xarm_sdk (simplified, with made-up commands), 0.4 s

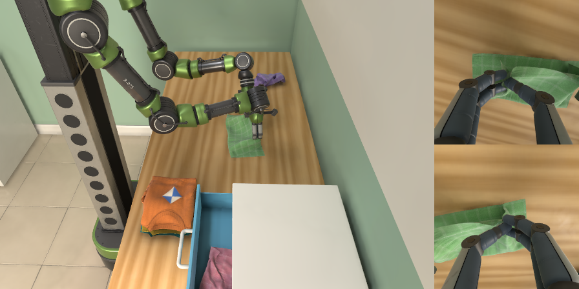R 591 -28 850, 9 -5 -99, 7 -100 6, 0, tips 0 0 141, 12 2 145, -12 3 144. L 562 112 859, 7 6 -100, 15 -99 -5, 0, tips 0 5 142, 12 -8 145, -12 -6 144. Base. Camera 472 -1086 1765, -3 74 -67, 100 3 -1
right.set_servo_cartesian([591.3, -28.2, 850.4, 176.6, -4.7, 4.4])
right.set_gripper_position(0)
right.move_thumb(0.0, -0.4, 140.7)
right.move_index(11.5, 2.5, 144.6)
right.move_middle(-11.5, 2.6, 144.1)
left.set_servo_cartesian([561.8, 111.9, 859.2, -177.4, -4.4, 8.5])
left.set_gripper_position(0)
left.move_thumb(0.0, 4.6, 141.6)
left.move_index(11.5, -8.0, 145.1)
left.move_middle(-11.5, -6.1, 144.1)
base.move(0.0, 0.0, 0.0)

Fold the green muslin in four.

right.set_servo_cartesian([592.8, -30.5, 851.2, 176.6, -4.8, 4.4])
right.move_thumb(0.0, 11.9, 133.7)
right.move_index(11.5, -9.5, 138.4)
right.move_middle(-11.5, -8.5, 138.6)
left.set_servo_cartesian([562.7, 109.0, 860.5, -177.4, -4.5, 8.4])
left.move_thumb(0.0, -8.3, 134.2)
left.move_index(11.5, 6.8, 137.9)
left.move_middle(-11.5, 5.3, 138.4)
base.move(0.3, 0.0, 0.0)
